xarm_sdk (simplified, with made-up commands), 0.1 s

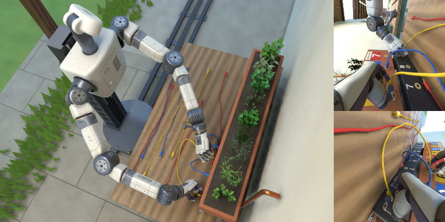R 741 -379 32, 72 -11 -68, -4 98 -21, 3, tips 18 33 107, 18 58 108, 6 46 62, -10 43 56, -22 42 50. L 743 -203 132, 74 -14 -66, 1 98 -21, 4, tips 19 -32 107, 18 -56 109, 6 -45 63, -10 -43 56, -22 -42 51. Base. Camera 799 -553 1422, -26 35 -90, 91 40 -10
right.set_servo_cartesian([740.7, -378.8, 31.5, -163.0, 44.6, -165.5])
right.set_gripper_position(30)
right.move_thumb(18.4, 33.2, 106.7)
right.move_index(18.3, 57.6, 108.2)
right.move_middle(6.2, 45.6, 62.1)
right.move_ring(-10.1, 43.2, 55.7)
right.move_little(-22.0, 41.8, 50.4)
left.set_servo_cartesian([742.7, -203.2, 132.1, -162.6, 46.6, -167.6])
left.set_gripper_position(32)
left.move_thumb(18.6, -32.3, 107.2)
left.move_index(18.3, -56.3, 109.1)
left.move_middle(6.1, -45.4, 62.8)
left.move_ring(-10.0, -43.1, 55.9)
left.move_little(-21.8, -41.9, 51.0)
base.move(0.0, 0.0, 0.0)

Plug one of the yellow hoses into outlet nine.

right.set_servo_cartesian([741.6, -379.0, 31.2, -163.0, 44.5, -165.5])
right.set_gripper_position(0)
right.move_thumb(17.3, 40.2, 102.7)
right.move_index(19.8, 50.5, 104.1)
right.move_middle(6.3, 45.6, 62.0)
right.move_ring(-10.2, 43.4, 55.6)
right.move_little(-21.5, 41.3, 50.7)
left.set_servo_cartesian([744.2, -202.7, 131.4, -162.6, 46.5, -167.5])
left.set_gripper_position(0)
left.move_thumb(18.6, -42.2, 101.2)
left.move_index(21.3, -42.3, 100.1)
left.move_middle(6.1, -45.5, 63.0)
left.move_ring(-10.3, -42.7, 55.7)
left.move_little(-21.4, -41.9, 51.1)
